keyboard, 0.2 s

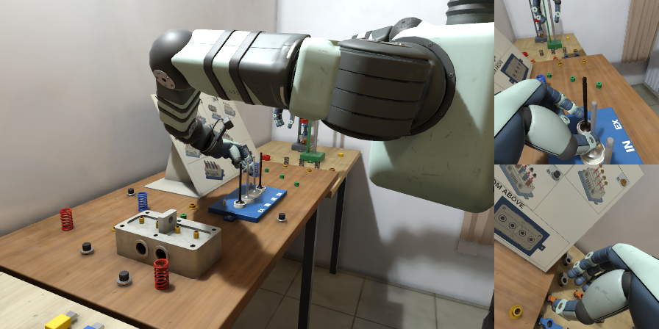R 132 196 1202, -1 100 0, -78 0 62, 30, tips 13 18 105, 18 61 105, 3 61 105, -10 61 102. L 17 265 887, 69 71 -15, -23 2 -97, 14, tips 12 -20 104, 12 -58 106, 6 -36 62, -8 -34 55. Base. Camera 350, 1 27 96, 100 -3 0

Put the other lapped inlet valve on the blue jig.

R> x1 L> a29 r17 w5 x2
